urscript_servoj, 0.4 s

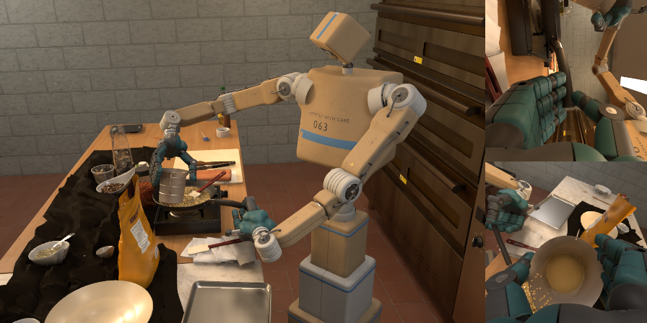R joints 0 71 89 121 -59 7, 522 -445 279, 52 65 -56, 85 -49 22, 113, tips 0 -73 180, 43 65 183, 14 65 183, -14 65 183, -43 65 183. L joints 42 -11 29 -99 103 -113, 401 -184 166, -55 -83 0, -1 1 100, 8, tips 0 23 180, 43 -11 183, 14 -11 183, -14 -11 183, -43 -11 183. Torso joints 738. Camera 1466 777 953, -68 -62 -38, -67 75 -3
servoj([-0.0004, 1.2361, 1.5534, 2.1067, -1.0319, 0.1273]) # right
rq_move(71) # right
set_thumb([0.000, -0.073, 0.180]) # right
set_index([0.043, 0.065, 0.183]) # right
set_middle([0.014, 0.065, 0.183]) # right
set_ring([-0.014, 0.065, 0.183]) # right
set_little([-0.043, 0.065, 0.183]) # right
servoj([0.7307, -0.1886, 0.5123, -1.7314, 1.7937, -1.9647]) # left
rq_move(241) # left
set_thumb([0.000, 0.023, 0.180]) # left
set_index([0.043, -0.011, 0.183]) # left
set_middle([0.014, -0.011, 0.183]) # left
set_ring([-0.014, -0.011, 0.183]) # left
set_little([-0.043, -0.011, 0.183]) # left
set_torso([0.738])

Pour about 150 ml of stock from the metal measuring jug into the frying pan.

servoj([-0.0028, 1.2400, 1.5561, 2.1100, -1.0286, 0.1258]) # right
rq_move(95) # right
set_thumb([0.000, -0.051, 0.182]) # right
set_index([0.043, 0.056, 0.184]) # right
set_middle([0.014, 0.055, 0.184]) # right
set_ring([-0.014, 0.055, 0.184]) # right
set_little([-0.043, 0.056, 0.184]) # right
servoj([0.7313, -0.1889, 0.5125, -1.7313, 1.7954, -1.9634]) # left
rq_move(255) # left
set_thumb([0.000, 0.013, 0.177]) # left
set_index([0.043, -0.005, 0.181]) # left
set_middle([0.014, -0.003, 0.180]) # left
set_ring([-0.014, -0.003, 0.180]) # left
set_little([-0.043, -0.005, 0.181]) # left
